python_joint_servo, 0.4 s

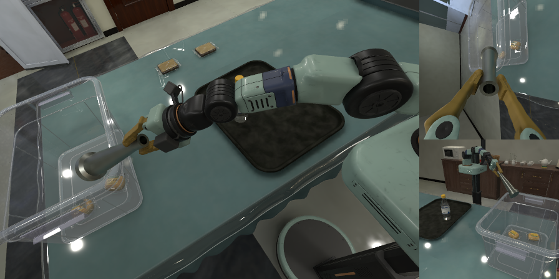R joints -63 65 39 0 17 89, 334 543 409, 39 77 -51, -22 -46 -86, 25. Torso joints 975. Camera 21 449 756, 58 -11 -81, -38 -91 -14
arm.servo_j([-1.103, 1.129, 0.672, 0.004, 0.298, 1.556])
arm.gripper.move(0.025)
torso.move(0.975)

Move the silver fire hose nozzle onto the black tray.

arm.servo_j([-1.101, 1.009, 0.813, -0.008, 0.350, 1.571])
arm.gripper.move(0.016)
